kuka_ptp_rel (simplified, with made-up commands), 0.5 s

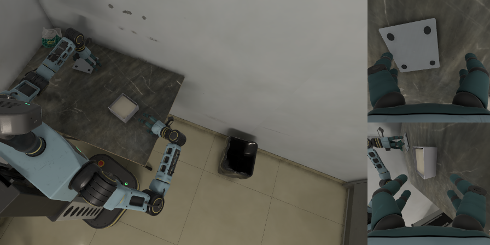R joints 10 35 -16 98 94 -78 105, 434 -118 858, 0 87 -50, 0 -50 -87, 80, tips 19 -48 131, 19 48 131, -19 48 131, -19 -48 131. L joints 35 32 -10 66 32 -100 96, 532 415 803, 0 -1 -100, 19 -98 1, 112, tips 19 75 126, 19 -74 126, -19 -75 127, -19 75 127. Torso joints 685. Base. Camera 138 -459 2024, 33 15 -93, 59 -81 8

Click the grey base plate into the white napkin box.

R: PTP_REL {A1 -0.03, A2 0.02, A3 0.01, A4 0.06, A5 0.00, A6 0.01, A7 0.02}
R: GRIP(79.9)
L: PTP_REL {A1 2.15, A2 -0.32, A3 0.61, A4 -7.13, A5 -1.40, A6 3.84, A7 1.07}
